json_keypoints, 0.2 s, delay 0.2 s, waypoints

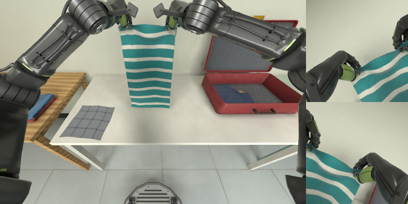R 656 -67 513, 68 20 -71, 72 0 69, 1, tips 18 43 122, 21 60 126, 4 58 126, -13 52 122, -28 53 109. L 649 103 521, 69 -19 -69, -71 1 -71, 1, tips 17 -44 122, 22 -60 126, 4 -60 126, -12 -53 122, -28 -55 109. Base. Head 0 46. Camera 105 0 625, 69 0 -72, 0 -100 0
{"right": {"points": [574.6, -90.6, 597.9, 648.4, -66.9, 505.7, 663.3, -67.0, 519.8], "thumb": [17.7, 43.5, 122.2], "index": [21.4, 59.8, 126.2], "middle": [3.8, 58.2, 126.3], "ring": [-12.7, 51.5, 121.9], "little": [-27.8, 53.2, 109.3]}, "left": {"points": [566.2, 125.8, 604.1, 642.1, 102.8, 513.4, 656.9, 102.5, 528.3], "thumb": [16.8, -43.9, 122.2], "index": [21.6, -59.6, 125.8], "middle": [3.7, -60.1, 125.7], "ring": [-12.3, -53.2, 121.6], "little": [-27.9, -55.1, 109.4]}, "base": [0.0, 0.0, 0.000], "head": [0.001, 0.801]}

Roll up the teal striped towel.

{"right": {"points": [572.6, -90.5, 598.1, 646.6, -66.9, 506.1, 661.1, -67.0, 519.9], "thumb": [17.4, 52.8, 118.0], "index": [20.0, 48.2, 121.9], "middle": [4.5, 52.8, 123.3], "ring": [-12.7, 52.1, 121.8], "little": [-27.7, 53.6, 109.4]}, "left": {"points": [564.2, 125.8, 604.2, 640.4, 102.8, 513.9, 654.5, 102.6, 528.1], "thumb": [17.0, -53.5, 118.6], "index": [20.7, -49.5, 121.7], "middle": [4.4, -53.3, 122.6], "ring": [-12.3, -54.0, 121.6], "little": [-27.8, -56.0, 109.4]}, "base": [1.9, 0.1, 0.000], "head": [0.001, 0.799]}
